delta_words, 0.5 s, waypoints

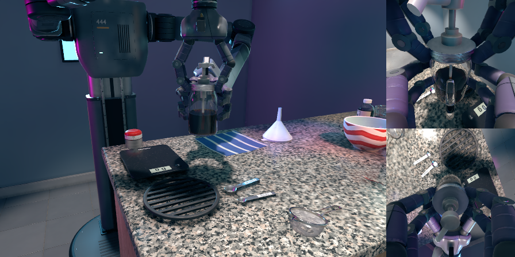R 26 93 683, 0 100 0, -100 0 10, 56, tips 23 -38 175, 22 37 176, -22 35 175, -22 -36 175. L 26 155 683, -9 26 -96, -100 0 10, 68, tips 22 43 175, 22 -44 176, -22 -44 175, -22 44 175. Camera 352, 0 29 96, 100 0 0

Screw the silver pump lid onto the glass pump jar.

R left 1 down 1 away 1 cw 10 close 15t499528490i500458483m500462486r500539485 L up 2 away 1 tipaway 0 close 15t500468491i500546485m500546485r500456486
